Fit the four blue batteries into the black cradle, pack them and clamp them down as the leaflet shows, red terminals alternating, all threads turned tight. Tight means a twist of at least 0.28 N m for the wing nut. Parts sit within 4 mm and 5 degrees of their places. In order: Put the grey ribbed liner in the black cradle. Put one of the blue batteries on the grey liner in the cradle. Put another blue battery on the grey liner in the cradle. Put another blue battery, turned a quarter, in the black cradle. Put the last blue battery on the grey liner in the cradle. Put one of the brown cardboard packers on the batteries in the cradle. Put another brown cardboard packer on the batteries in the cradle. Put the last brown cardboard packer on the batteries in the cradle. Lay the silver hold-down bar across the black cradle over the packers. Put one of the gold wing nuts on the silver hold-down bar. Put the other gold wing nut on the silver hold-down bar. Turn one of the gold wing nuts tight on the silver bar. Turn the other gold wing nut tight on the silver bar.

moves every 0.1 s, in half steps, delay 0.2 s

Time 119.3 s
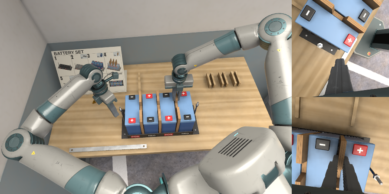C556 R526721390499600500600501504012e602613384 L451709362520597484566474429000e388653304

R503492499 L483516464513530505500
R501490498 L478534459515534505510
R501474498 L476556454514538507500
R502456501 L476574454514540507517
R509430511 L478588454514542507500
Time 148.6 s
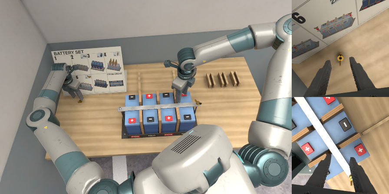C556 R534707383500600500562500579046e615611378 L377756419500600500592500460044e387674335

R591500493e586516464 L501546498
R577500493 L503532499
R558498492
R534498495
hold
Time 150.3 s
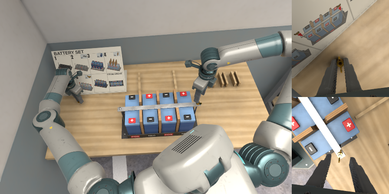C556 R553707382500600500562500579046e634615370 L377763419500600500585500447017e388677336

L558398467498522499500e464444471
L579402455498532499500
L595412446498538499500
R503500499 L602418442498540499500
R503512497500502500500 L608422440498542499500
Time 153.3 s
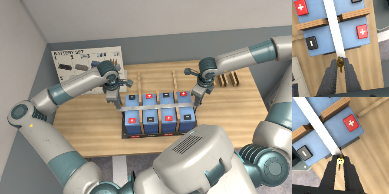C556 R554719382500600500562500578017e633621374 L452715379500600500497500400017e382653332

hold
L501500496
L502502494
L503502492
L503502492
L503504492
L502508494
L501510496
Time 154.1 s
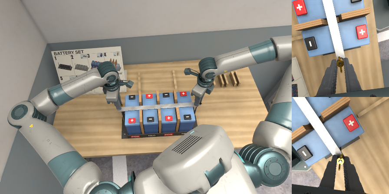C556 R554719382500600500562500578017e633621374 L453716378500600500497500400017e382654331

L501510498
L501512498
L501512498
L501512498
L501510498
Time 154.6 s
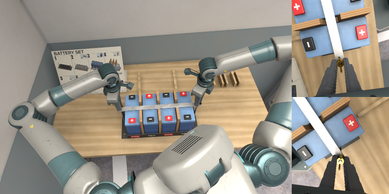C556 R554719382500600500562500578017e633621374 L453718377500600500497500400017e382655331

L501506498
hold
hold
R502500501500534500500 L501502498500532500500
R502500501500568500500 L501502498500568500500
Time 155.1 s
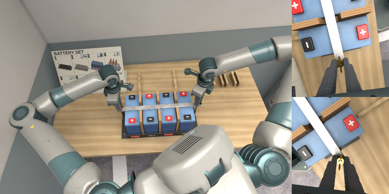C556 R554719382500600500562500578017e633621374 L452719377500600500497500400017e381656331

R502500501500604500500e492490499 L501502498499604502500
R502500501500624500500 L501502496500626500500e503502503
R502500501501636498500 L501502496500636500500
R502500501501634498500e487484500 L501502496500634500500
R502500501501598498500 L501502496500598500500
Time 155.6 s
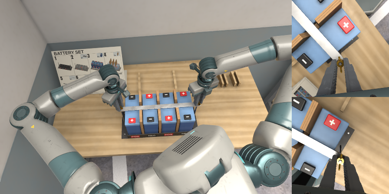C556 R554719382500600500598500521017e632619373 L453720378500600500434500425017e382656331

R502500501500554500523 L501502496500554500523
hold
hold
L501498498500502500500
R499496497 L499496497
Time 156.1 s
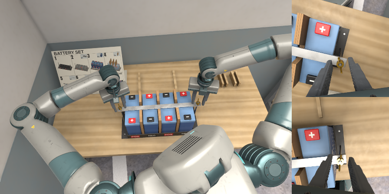C556 R554720382500600499598500479040e631618373 L453720378500600500409500459040e382657331

R494494498 L495494496
R489490496e493508508 L493490491
R483492481501496498500e490520516 L496492473500496500500
R476494464500492500500e481516517 L500494458500492500500
R469498460502488501500 L497496448500488500500
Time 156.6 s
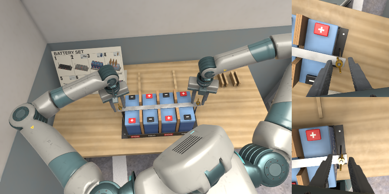C556 R552719382500600500598500479040e631618374 L452719376500600500409500458040e381656330

R462498468502486501500 L487498451500486500500
R458498488500486500500 L474498466500484500500
R459500507500486500500 L464500481498484499500
R466498526500486500500 L455500501498484499500
R475498542499484502500 L453500520497486501500
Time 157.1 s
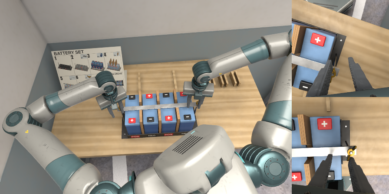C556 R546719377501600500599500488041e624618378 L449719368500600500413500450040e376656325

R491498550500484500500 L460500535499486502500
R507500553500484500500 L474500546499486502500
R522500546502484501500 L492498548502484501500
R535500533502486501500 L508498543502484501500
R543500511502486501500e537506483 L528498531502484501500e524494534
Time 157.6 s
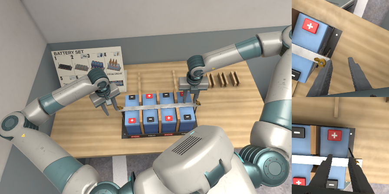C556 R543719386500600499600500499040e623621379 L442719375500600499419499441040e375657323

R544498490502486501500 L541498516502486501500
R540498469500484500500 L549498498502486501500
R533500454500484500500 L553498482500486500500
R520500441500484500500 L550498464500486500500
R508500435500486500500 L543498449500486500500
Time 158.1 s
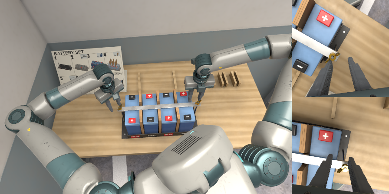C556 R551719385500600500600500510039e631622375 L449719378499600500426499433039e380656329

R489498439500486500500 L527498441501486498500
R474498453501486498500 L506498445501486498500
R462498474499486497500e452488522 L485500457499486497500
R458500494498486499500e452490522 L468502470498486499500
R457498513499486502500 L456500487498484499500
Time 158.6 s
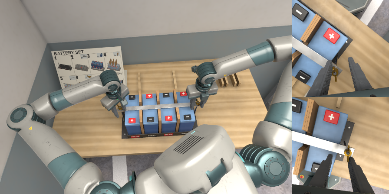C556 R549719375500600501598499520041e628621376 L454719369500600501433500425041e379656328

R462498531499484502500 L449500501497484501500
R474498546500484500500 L451500519500484500500
R488498553500484500500 L459500534500486500500
R503500552502486501500 L472500543500484500500
R520500541502486501500 L491498545499484502500
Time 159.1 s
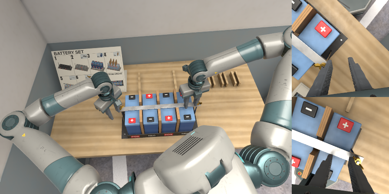C556 R543719380500600499595500530040e622621379 L445719369500600500442500419040e374657322

R536500523502486501500 L515498537501486503500
R545498505502484501500 L533496528501486503500e527496537
R548498485502484501500 L546498514502486501500e531492538
R545500467500484500500e541502478 L555498500502484501500
R538500452500486500500 L557498482502484501500
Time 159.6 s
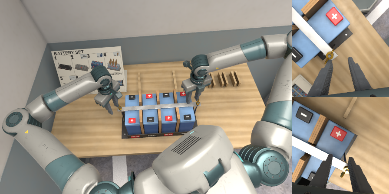C556 R548719385500600500591500541039e629623377 L447719377500600499451499413039e378656327

R527500441500486500500 L554498466500486500500
R511498438501486498500 L543498456500486500500
R492498444499486497500 L525498452501486498500
R473498461498486499500 L499498455501486498500
R461500478498486499500 L480500461499486497500
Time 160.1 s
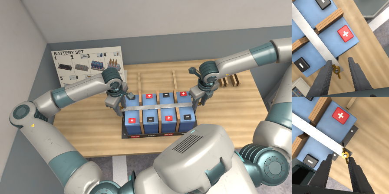C556 R553719375500600501587500550040e633623374 L456719371499600500460500408040e382655332

R454498499500486500500 L461500472498486499500
R452498517500484500500 L450500485498486499500
R459498534499484502500e462500519 L446500503500486500500
R469500546499484502500 L449500518500484500500
R487500550501484503500 L460500531499484502500
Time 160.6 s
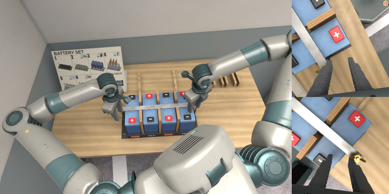C556 R545719375501600500581499559040e624622379 L450719367500600500470500405040e376656325

R505500546502486501500 L476500538499484502500
R525498532502486501500 L500498538499486502500
R538498517502486501500 L519498536502486501500
R549498500500484500500 L539498528502484501500
R555500483500484500500 L553498518502484501500
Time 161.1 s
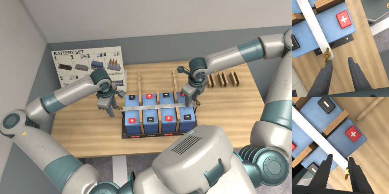C556 R546719383500600500574500567039e626624378 L446720373500600499480499402039e377656325

R552500467500486500500 L561498502502484501500
R545500454501486498500e538502477 L563498488502486501500
R529500447501486498500e520496486 L556498473500486500500
R510498446501486498500 L541498461501486498500
R488498456500486500500 L515498457501486498500
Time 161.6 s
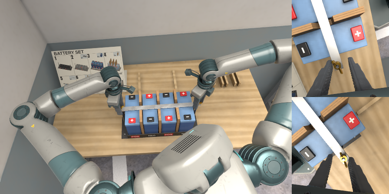C556 R555720377500600500567500575040e635625373 L456720374499600500491500400040e383656333

R469498468500486500500 L493500458501486498500
R457498483500484500500 L473500461498486499500
R449498499500484500500 L458500469498486499500e469494462
R450498517500484500500 L446500484498486499500e468498459
R452498534499486502500 L444500498500486500500e469498460
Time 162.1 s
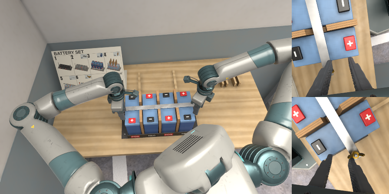C556 R551720372501600500559499581040e630623376 L456720367500600500502500400040e380656329

R466498543499484502500 L450500517500484500500
R487500544500484500500 L463500527500484500500
R512500538500484500500 L485498537499484502500
R532500530500486500500 L507498541499486502500
R547500516502486501500e548508478 L527498539501486503500
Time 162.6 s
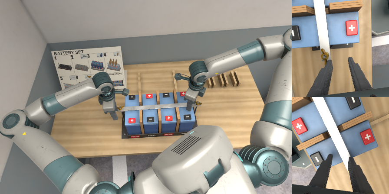C556 R545720379501600500549500587039e625624379 L447720370500600499512499401039e376656324

R554500504502486501500e552508473 L541498533502486501500
R542500495e541504478 L535498522
hold
R512498496
hold
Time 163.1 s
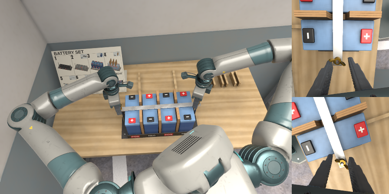C556 R553720381500600500542500591040e633626375 L452720376500600500520500402040e381656331

hold
L501498496
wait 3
L502498494
hold
hold
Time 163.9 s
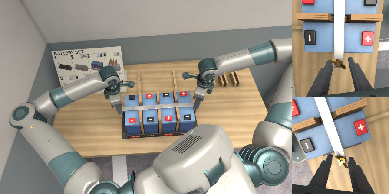C556 R553720381500600500542500591040e634625375 L453720376500600500520500402040e381656331

hold
R502502501 L499502502
R504506506 L498504506
hold
hold
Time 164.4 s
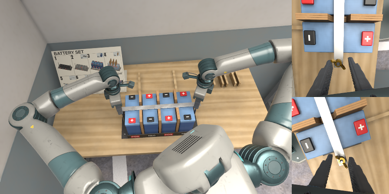C556 R553720381500600500542500591040e634626375 L453721376500600500520500402040e381656331

L500500500
hold
R501498498500500500460 L501500498500498500460
hold
hold
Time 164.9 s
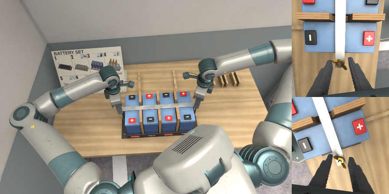C556 R554721382500600500542500591036e634626375 L452721377500600500521500402022e381657331

hold
R502498501500524500500 L499498496500524500500
R502498501500566500500 L499498496500568500500
R502498501500606500500e496492501 L499498496500606500500
R502498501502628501500 L499498496499628502500
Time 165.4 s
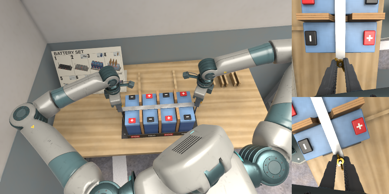C556 R554721382500600500553500585017e634626375 L452721377500600500508500400017e381657331

R500498500503630499500 L500498494499630502500e501500503
R500498500501620498500e491488501 L500498494497620501500
R500498500501600498500 L500498494498600499500
R500498500500576500500 L500498494498576499500
R500498500502554501500 L500498494498554499500
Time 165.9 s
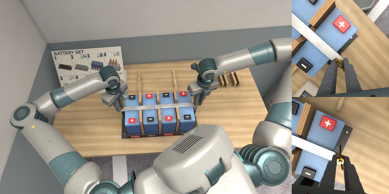C556 R554721382500600499599500516017e633624374 L453721378500600500431500428017e381657331

R500498500502538501500 L500498494497538501500
R500498500502526501500 L500498494497526501500
hold
hold
hold
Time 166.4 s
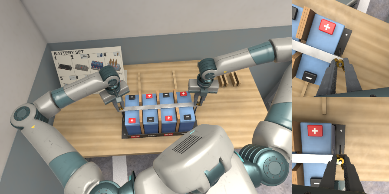C556 R554721382500600500600500491017e633624374 L453721378500600500415500448017e381657331

hold
L501498498500500500500
hold
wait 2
R500498500500500500536 L499498496500500500536
R500496500500496500500 L499498496500498500500
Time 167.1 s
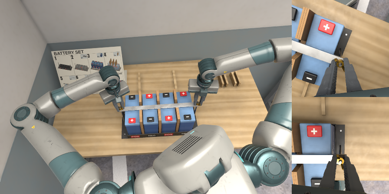C556 R554721382500600500599500490017e633624374 L453721378500600500415500447017e382658331

R500496500502492501500 L499496496499496502500
R501494498502490501500 L499494496499492502500
R501480498 L499480496
R501462498500496500500 L499462497
R503436497 L498436499
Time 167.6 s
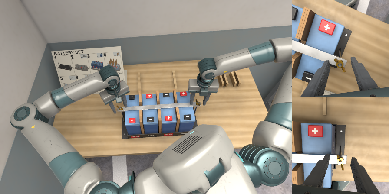C556 R554720382500600500600500494053e633623374 L453721377499600500416499445053e382657331

R505416498 L496414499
R513404498e520458467 L487402502
R522406499e525460464 L478404501
R526424498 L474422502
R522444499 L478444501
